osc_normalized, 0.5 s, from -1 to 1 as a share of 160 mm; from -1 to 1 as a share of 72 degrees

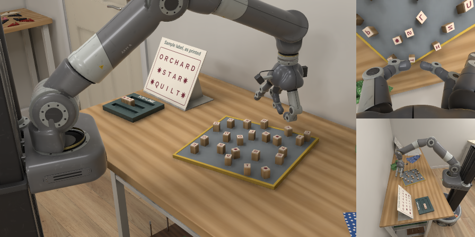R 725 24 77, -1 4 -100, 1 100 4, 20, tips 0 -23 158, 30 125 157, 0 20 160, -30 124 157. Base. Camera 45 -1201 748, 24 87 -44, 95 -30 -5

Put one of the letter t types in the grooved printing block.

[0.094, -0.049, -0.048, 0.002, -0.002, 0.021, 0.74, 0.000, 0.000, 0.000, 0.000, 0.000, 0.000, 0.000, 0.000, 0.000, 0.000, 0.000, 0.000, 0.000, 0.000, 0.000]
